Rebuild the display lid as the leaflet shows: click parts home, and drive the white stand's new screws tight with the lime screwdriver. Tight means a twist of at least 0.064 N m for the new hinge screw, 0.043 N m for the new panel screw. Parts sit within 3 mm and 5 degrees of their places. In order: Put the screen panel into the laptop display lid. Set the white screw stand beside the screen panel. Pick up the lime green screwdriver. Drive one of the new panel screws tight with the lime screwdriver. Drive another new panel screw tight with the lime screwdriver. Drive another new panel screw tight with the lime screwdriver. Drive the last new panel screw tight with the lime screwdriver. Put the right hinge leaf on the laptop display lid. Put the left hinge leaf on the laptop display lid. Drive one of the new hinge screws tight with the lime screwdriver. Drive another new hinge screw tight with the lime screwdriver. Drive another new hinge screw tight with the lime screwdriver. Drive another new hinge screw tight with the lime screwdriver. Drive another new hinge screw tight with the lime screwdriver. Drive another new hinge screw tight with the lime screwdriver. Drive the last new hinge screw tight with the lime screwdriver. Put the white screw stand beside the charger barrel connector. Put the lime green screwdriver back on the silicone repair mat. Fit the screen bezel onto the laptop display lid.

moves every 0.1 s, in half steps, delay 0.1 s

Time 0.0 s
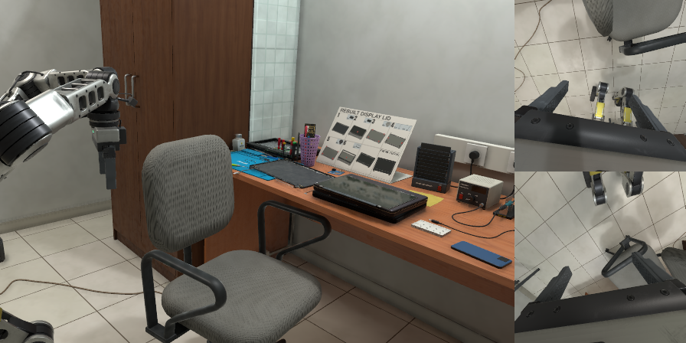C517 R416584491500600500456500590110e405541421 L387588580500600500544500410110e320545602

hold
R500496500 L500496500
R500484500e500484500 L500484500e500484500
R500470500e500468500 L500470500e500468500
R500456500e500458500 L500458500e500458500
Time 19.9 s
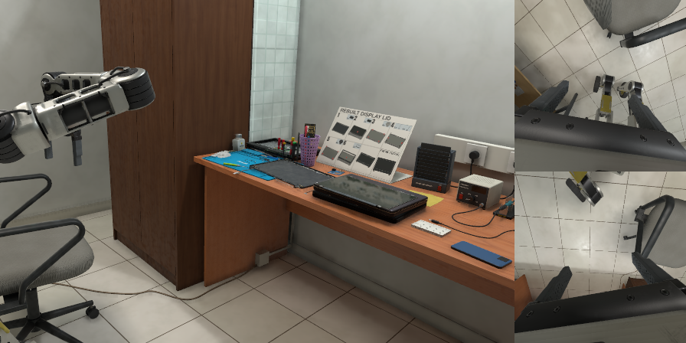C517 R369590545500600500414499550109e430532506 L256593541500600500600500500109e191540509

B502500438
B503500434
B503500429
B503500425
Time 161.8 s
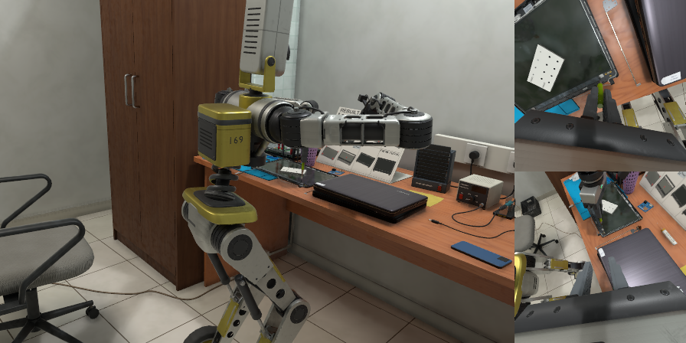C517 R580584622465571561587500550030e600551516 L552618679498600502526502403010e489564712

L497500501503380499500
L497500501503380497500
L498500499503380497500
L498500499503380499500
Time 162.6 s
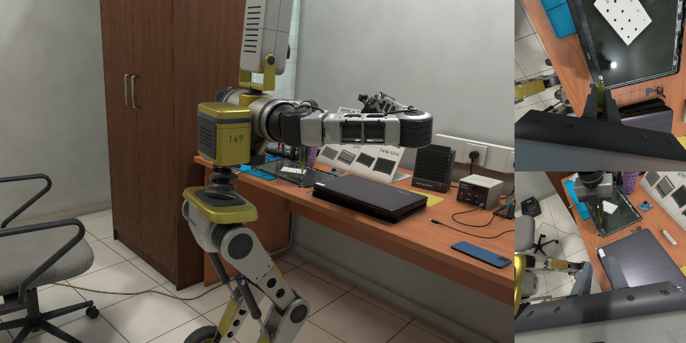C517 R580584622465571561587500550030e600550516 L551618679498600502588501547010e488566712

L499500497503380497500
L499500497501380498500
L501500498501380498500
L501500498503378497500e500500500
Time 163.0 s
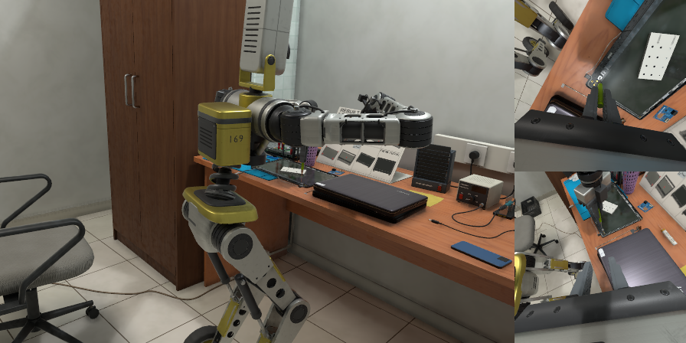C517 R580584622465571561587500550030e600550516 L551618679498600501519499598010e488567712

L501500498503378497500
L501500498503380499500
L500500500503380499500
L503500499503380499500
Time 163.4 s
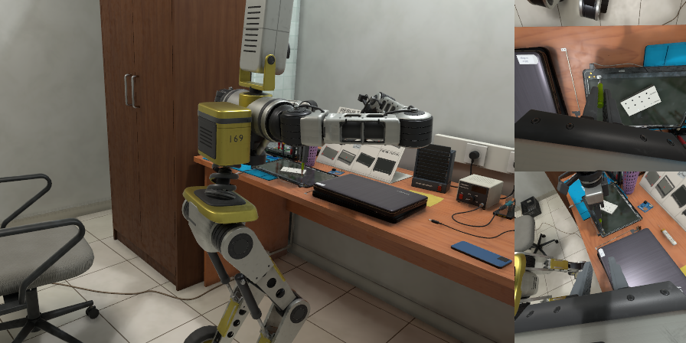C517 R580584622465571561587500550030e600550516 L551618679498600502434497575010e489568712

L503500499503380497500e502498501
L502500501503380497500
L502498501503380499500
L502500501501378498500
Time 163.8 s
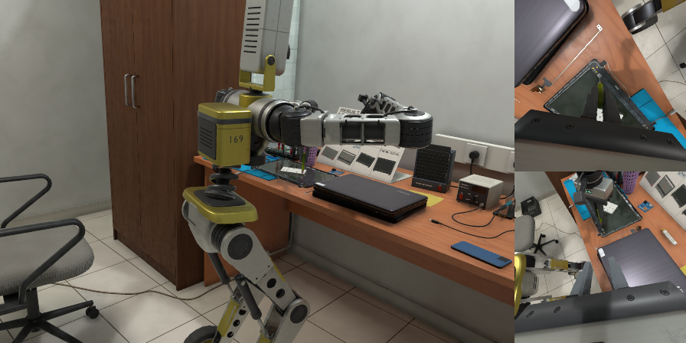C517 R580584622465571561587500550030e600551516 L551618679498600502400498496010e489569711

L502502501503378499500
L499502502503388499500
L500504500501430498500
L500508500501474498500
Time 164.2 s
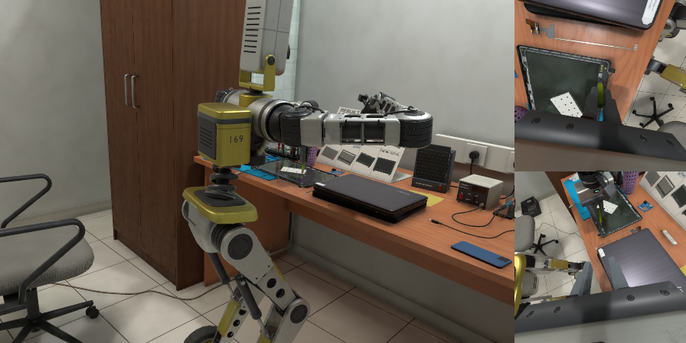C517 R580584622465571561587500550030e600551516 L552619679498600502430500429010e489570711

L500506500
L500504500500508500500
L500504500499550502500
L498504499499596504500
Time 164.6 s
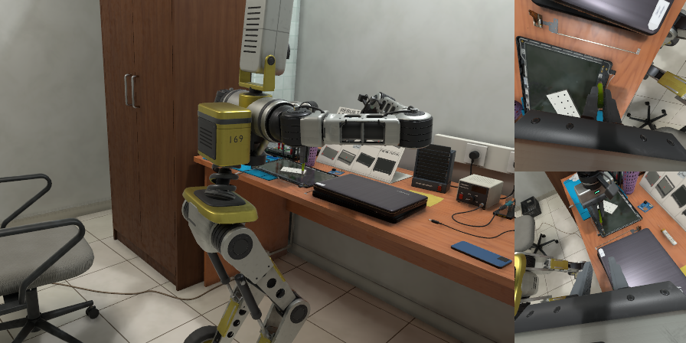C517 R580584622465571561587500550030e600551516 L552619678498600502416499446010e489571711

L498504499497618503500e499490502
L498504499497622503500
L496504501497622503500
L496504501497624503500
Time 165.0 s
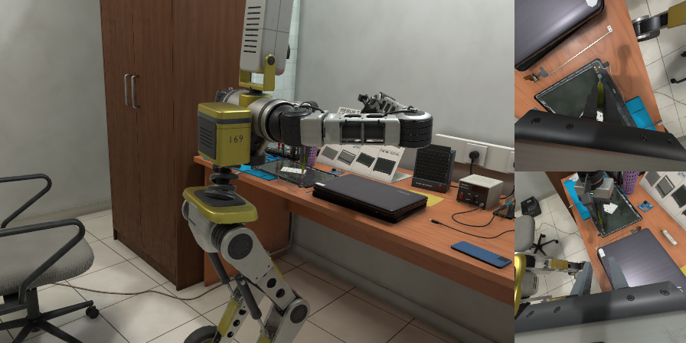C517 R580584622465571561587500550030e600551516 L552619678498600502402498521010e489569711

L496504501497624503500
L496504501499624504500
L497504501499622504500e499490502
L497504501497622503500
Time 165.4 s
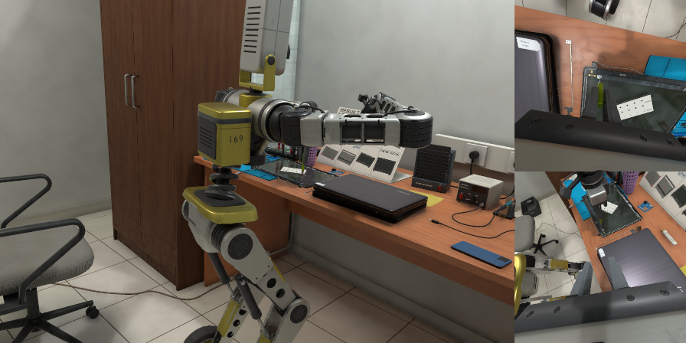C517 R580584622465571561587500550030e600550516 L551619679499600502456498590010e488568712

L497504501497624503500
L497504501499624504500
L497504501499622504500
L497504503499622504500
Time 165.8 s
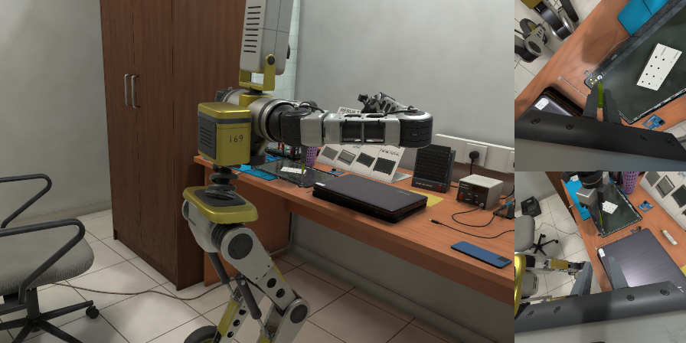C517 R580584622465571561587500550030e600550516 L551619679499600502542499591010e488567712

L497504503497624503500
L499504502499624504500e502494501
L499504502499622504500
L499504502499622504500
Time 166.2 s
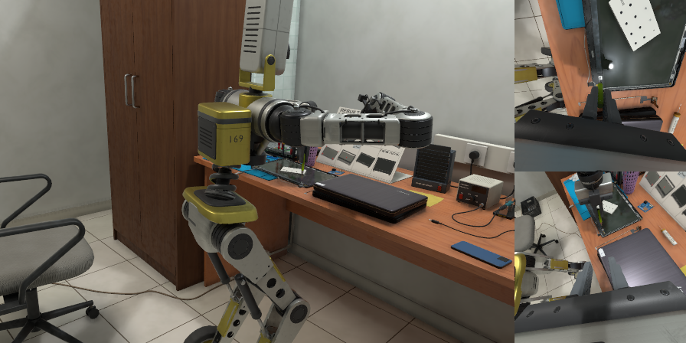C517 R580584622465571561587500550030e600551516 L551619679499600502597501523010e488566712

L499504502499624504500
L502504501499622504500
L503504499497620503500e502492501
L503504499497620503500
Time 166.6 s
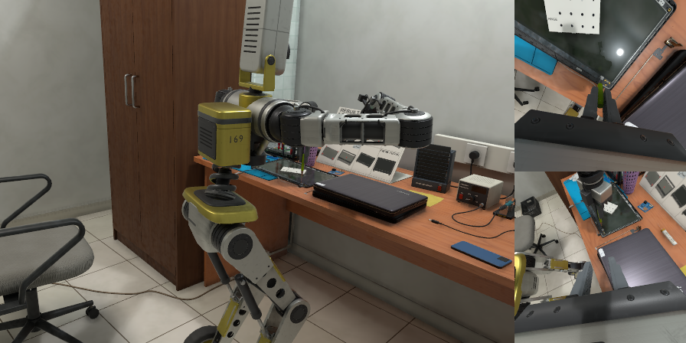C517 R580584622465571561587500550030e600550516 L551619679498600502578503437010e489565712

L501502498497622501500
L501502498497622501500
L501504498497620503500
L501504498497612503500
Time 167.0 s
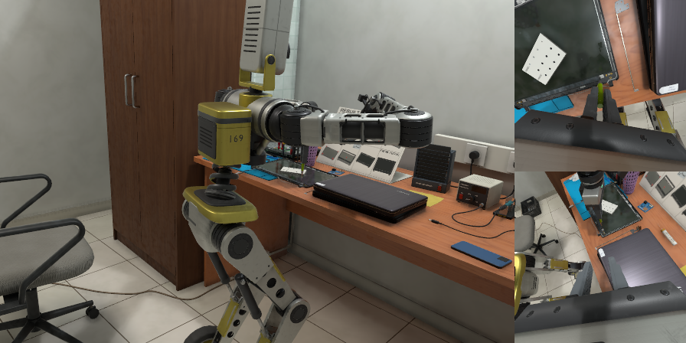C517 R580584622465571561587500550030e600550516 L551619679498600502499502400010e489564712

L501504498497572501500
hold
hold
hold
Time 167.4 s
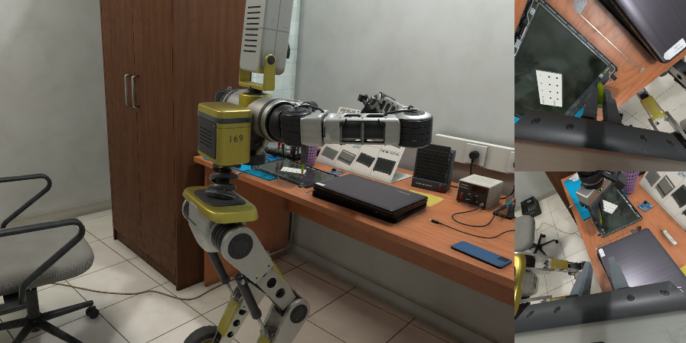C517 R580584622465571561587500550030e600550516 L552620679498600502468501405010e489564712

L501498498
L503494499500492500500
L502492501501450498500e502490501
L499490502501404498500
L499490502501384498500
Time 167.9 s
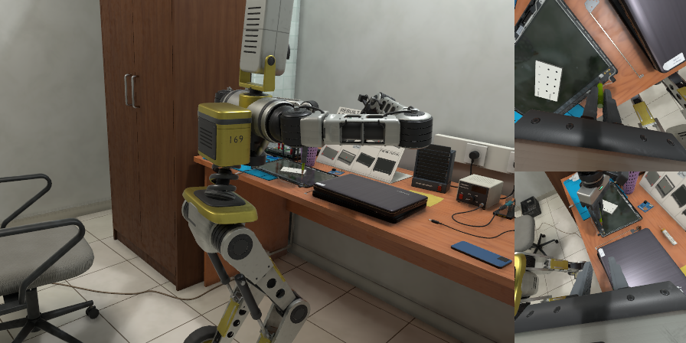C517 R580584622465571561587500550030e600551516 L552618679498600502504502400010e489563712

L499492502503380497500
L499494502503380497500
L500494500503380499500
L498496499503378499500
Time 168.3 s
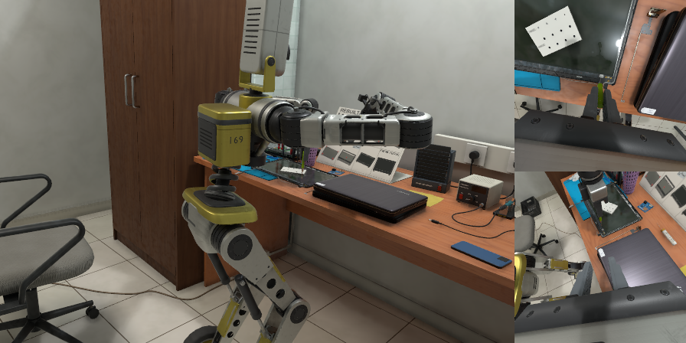C517 R580584622465571561587500550030e600551516 L551617679498600502580503440010e489564712

L498498499503378497500
L498498499503380497500e496500501
L498500499501380496500
L498502499501380496500
